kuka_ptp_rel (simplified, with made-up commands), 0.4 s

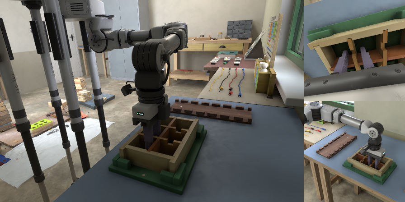R joints 17 93 96 92 87 84 94, 490 -489 41, 0 0 -100, 39 92 0, 32. Torso joints 586. Base. Camera 520 -923 320, -6 94 -35, 100 5 -4

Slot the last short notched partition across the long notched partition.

PTP_REL {A1 -0.20, A2 4.63, A3 -5.26, A4 -0.68, A5 -4.84, A6 5.17, A7 0.65}
SET_torso({t1 -3.9})
